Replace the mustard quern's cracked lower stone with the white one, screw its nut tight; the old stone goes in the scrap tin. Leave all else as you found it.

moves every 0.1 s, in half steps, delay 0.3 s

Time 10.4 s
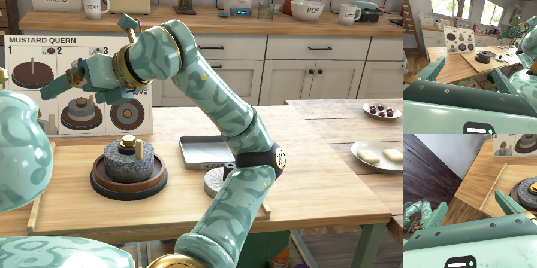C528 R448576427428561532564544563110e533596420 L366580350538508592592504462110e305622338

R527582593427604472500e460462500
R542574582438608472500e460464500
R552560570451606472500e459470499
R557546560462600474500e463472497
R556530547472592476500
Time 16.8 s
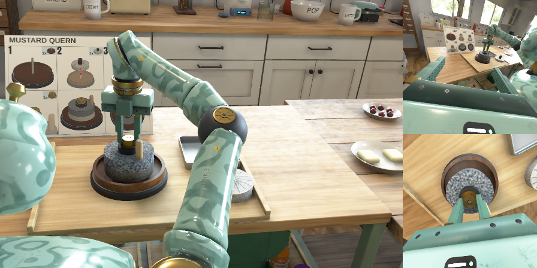C528 R466620468501600499599499513029e517584421 L366580350538508592592504462110e305622338

R497496499500392500500
R497496499500392500500
R497496499501394502500
R496496499501394502500
R497496499500394500500
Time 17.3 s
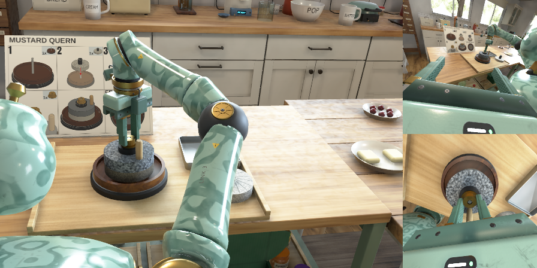C528 R466620468501600499543500590029e517581419 L366580350538508592592504462110e305622338

R497496499500394500500
R497496499500392500500
R497496499500392500500
R497496499500394500500
R497496499500394500500
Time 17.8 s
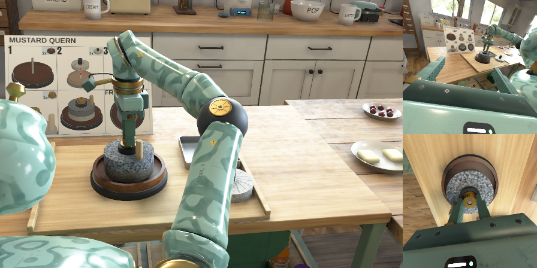C528 R466620468500600499448501585028e516579419 L366580350538508592592504462110e305622338

R497496499501418502500
R497496499501460502500
hold
hold
R497496499500500500513
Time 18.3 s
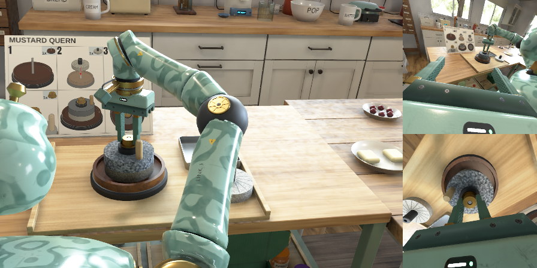C528 R466620468500600499403501525028e516578418 L366580350538508592592504462110e305622338

hold
hold
hold
R502500499501508502500
R500500500501544502500
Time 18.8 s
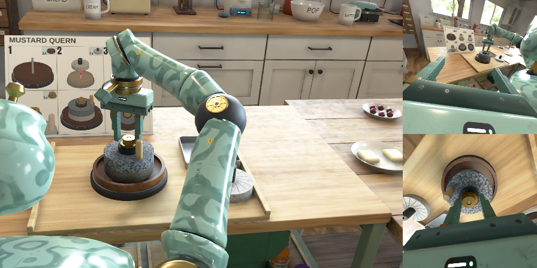C528 R465620468501600499403501524041e515577418 L366580350538508592592503462110e305622338

R500498500500586500500
R502498499500604500500e504510505
R501498497500608500500
R501500497500608500500
R499500498500608500500
